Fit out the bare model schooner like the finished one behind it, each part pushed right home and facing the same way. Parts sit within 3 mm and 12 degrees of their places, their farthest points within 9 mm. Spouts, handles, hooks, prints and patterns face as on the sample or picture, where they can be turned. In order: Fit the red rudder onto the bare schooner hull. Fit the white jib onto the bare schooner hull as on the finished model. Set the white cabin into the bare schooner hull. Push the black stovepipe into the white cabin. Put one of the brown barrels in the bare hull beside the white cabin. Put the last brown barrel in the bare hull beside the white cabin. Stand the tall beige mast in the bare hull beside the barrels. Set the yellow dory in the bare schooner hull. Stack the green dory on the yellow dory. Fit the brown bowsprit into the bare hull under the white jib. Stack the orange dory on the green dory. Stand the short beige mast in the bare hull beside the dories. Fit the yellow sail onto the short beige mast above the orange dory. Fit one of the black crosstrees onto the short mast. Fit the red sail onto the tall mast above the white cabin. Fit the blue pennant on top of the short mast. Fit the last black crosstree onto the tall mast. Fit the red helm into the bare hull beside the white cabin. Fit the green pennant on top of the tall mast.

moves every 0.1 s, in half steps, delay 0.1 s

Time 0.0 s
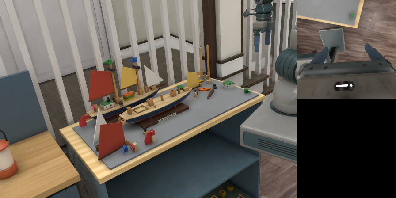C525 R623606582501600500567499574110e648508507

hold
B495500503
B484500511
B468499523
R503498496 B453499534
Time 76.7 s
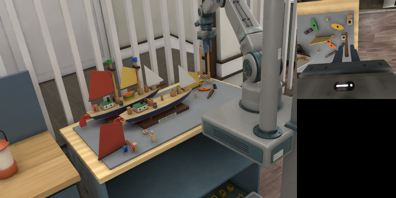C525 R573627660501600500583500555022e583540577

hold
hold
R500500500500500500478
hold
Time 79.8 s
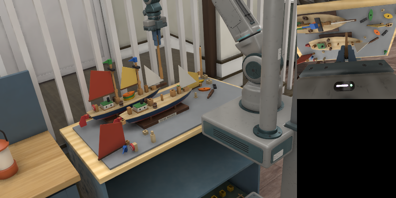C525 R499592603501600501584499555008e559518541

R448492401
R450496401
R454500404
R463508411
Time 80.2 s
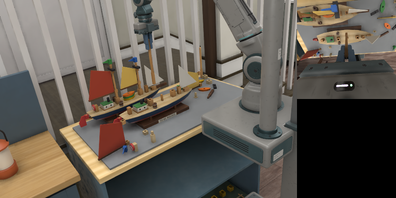C525 R489591583501600501584499555008e558514532

R473514423
R482522443
R488526462
R495526481
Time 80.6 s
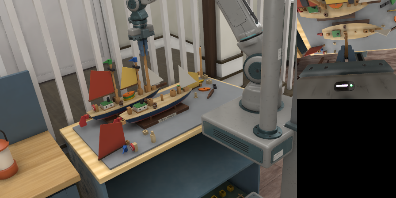C525 R484594569501600501584499555008e557513526

R499518494
R500510500
hold
R500500500
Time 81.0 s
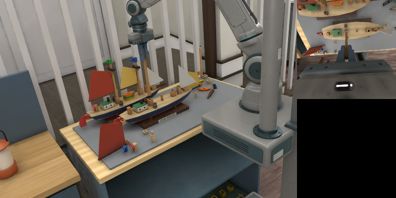C525 R483597567501600501584499555008e556513525

hold
hold
hold
R500510500500494500500
R500518500498490500500
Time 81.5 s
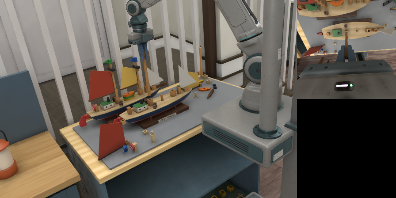C525 R483597567501600501584499555008e556513525

R500524500498492500500
R500522500
R502520500
R502516500
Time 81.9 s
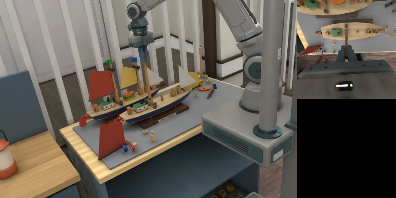C525 R483602567501600500581500558008e555514527

R500512500500506500500
R500512500500510500500
R500512500500508500500
hold
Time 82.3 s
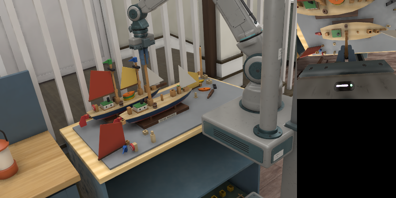C525 R483604567500600500583500556008e555514527

hold
R500518500
R498530500500502500500
R498540502
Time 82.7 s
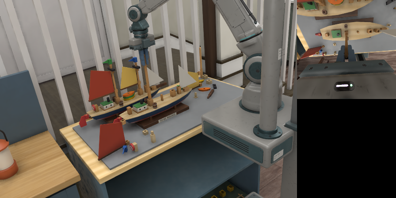C525 R483604567500600500584500555008e555514527

R500544502
R500542502
R500536500
hold
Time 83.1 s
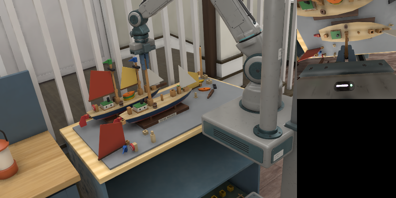C525 R483610567500600500584500554008e553515528

hold
hold
R500508500
R500502500500498500510
R500502500500498500509
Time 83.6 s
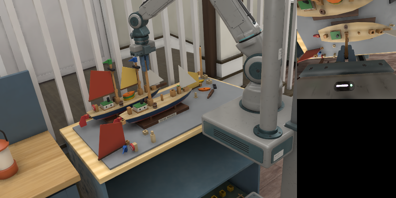C525 R483611567500600500584500554008e553515528

hold
hold
hold
hold
R500488500
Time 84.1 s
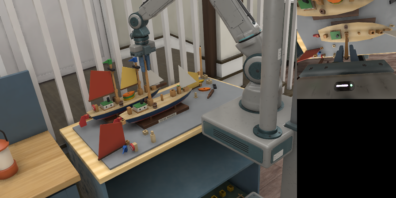C525 R483611567500600500584500555017e553515528

R500476500
R500454500
R500436500
R502424502
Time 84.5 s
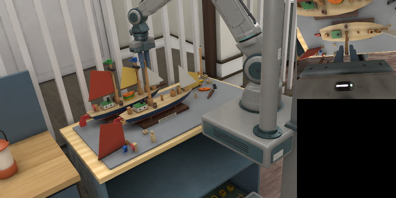C525 R483605567500600500584500555017e554514527

R509428509
R524450530500502500500
R540476553502504500500
R556502573
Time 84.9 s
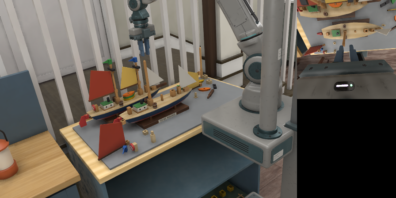C525 R486593571500600500584500554017e558512525

R565520581502504500540
R568532585502504500540
R568536585504506501540
R566540585504506501534
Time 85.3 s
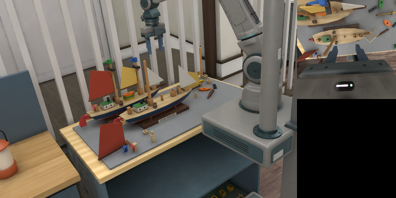C525 R499597587500600502586499552059e562512529

R564544583506506501500
R564546585506508503500
R564546583506508503500
R564548583506510501500
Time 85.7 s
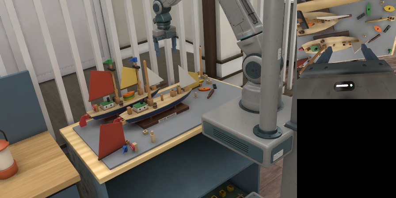C525 R512606604498600505588499547087e564514536

R563552580508510501500
R561554578508510503500
R561554578508510503500
R561556580506510503500
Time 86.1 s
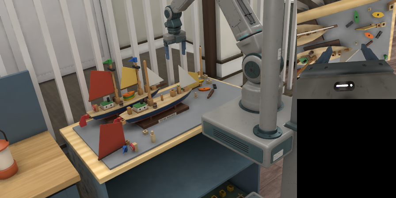C525 R524616620497600509591498541087e565517545

R559558578506510503500
R559562576506510503500
R557562576508510503500
R556566573506508503500
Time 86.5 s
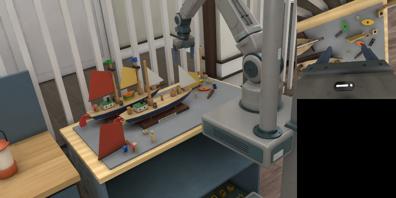C525 R536628635496599513594499535087e566524556

R556568571506508503500
R556570569506506501500
R553574567506506501500
R547578562504504503500
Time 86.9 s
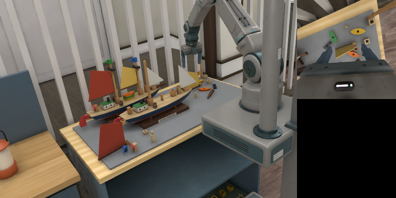C525 R547642650496598517595499530087e569534568

R544582557504504503500
R535578546504504503500
R525572532
R515560521502502500500
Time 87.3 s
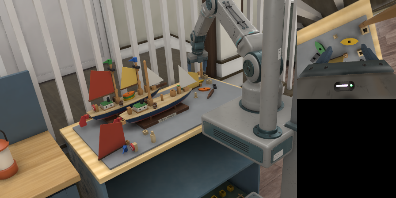C525 R556658660495598519596500527087e573546579

R508550511
R503536505502502500500
R502522500
R500508500
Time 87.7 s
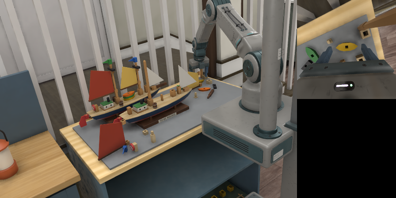C525 R557668663495598520596500526087e573554584

R500502500
hold
hold
R500504500
R498510498
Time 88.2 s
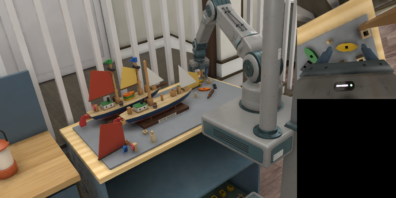C525 R557668663495598520596500526087e573555584

R498522498
R500526500
R500522500
R500512502
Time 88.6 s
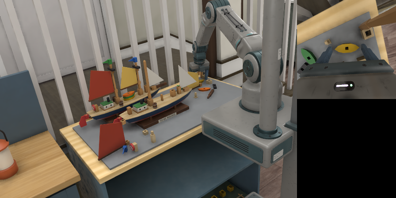C525 R557672662495598520596500526087e573557585

hold
R500502500
hold
R500500500500500500460
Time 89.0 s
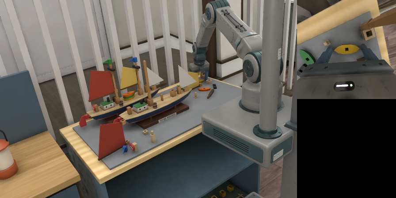C525 R557674663495598520596500526087e573558585

R500500500500500500460
R500500500500500500460
R500500500500500500490
R500500500500500500490
R500500500500500500490
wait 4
R500490500
R498476500
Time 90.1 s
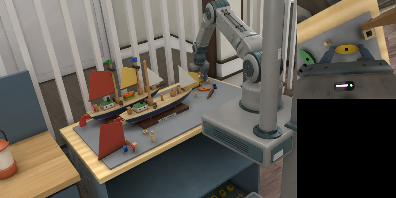C525 R557673663495598520596500526074e573558585

R492452499500498500500
R481432495
R459418488500496500500
R438416480500496500500
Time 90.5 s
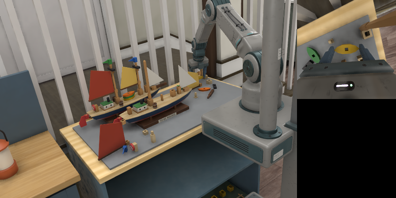C525 R555665662494598520596500527074e572553583

R422424470498494500500
R417432459498494500500
R415444447500492500500
R417450437500490500500
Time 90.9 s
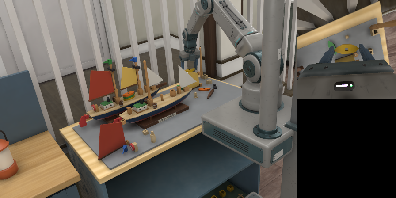C525 R541650657494598519595500531074e566543575

R420460427500490500500
R423464421498490500500
R428472414498490500500
R431476410500488500500
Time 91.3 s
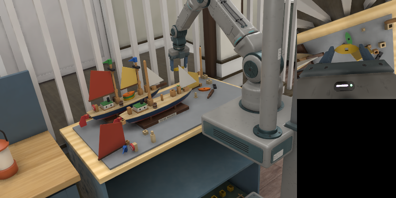C525 R525641643493598519593500537074e559535564

R438480405500488500500
R442484400500488500500
R449488397498488500500
R452492393498490500500
